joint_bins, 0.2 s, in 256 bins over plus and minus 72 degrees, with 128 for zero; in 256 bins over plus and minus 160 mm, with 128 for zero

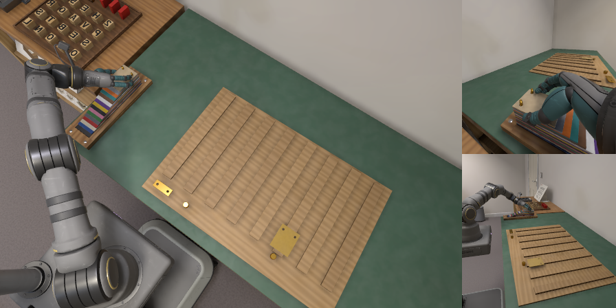R joints -49 64 19 51 103 -93 -6, 510 360 926, 75 0 -67, 11 -99 12, 49, tips 13 8 105, 18 65 105, 4 74 105. Torso joints 512. Base. Camera 246 -202 1702, 30 17 -94, 57 -82 4

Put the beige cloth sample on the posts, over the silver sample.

128 128 128 128 128 128 128 160 129 125 128 128 128 128 128 131 128 128 128 128 128
